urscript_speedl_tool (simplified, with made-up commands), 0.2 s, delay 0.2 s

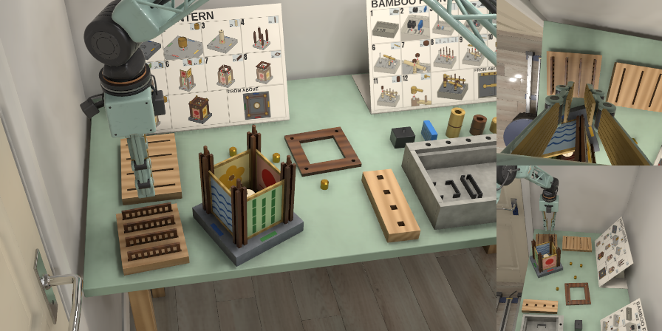R -216 863 935, 2 100 0, -18 0 98, 23. Base. Camera 1019, -1 66 75, 100 1 0

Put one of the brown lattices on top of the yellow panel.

speedl(in_tool([0.002, 0.000, 0.088, 0.03, 0.01, -0.03]), a=5)
rq_move(222)
set_base([0.000, 0.000, 0.00])
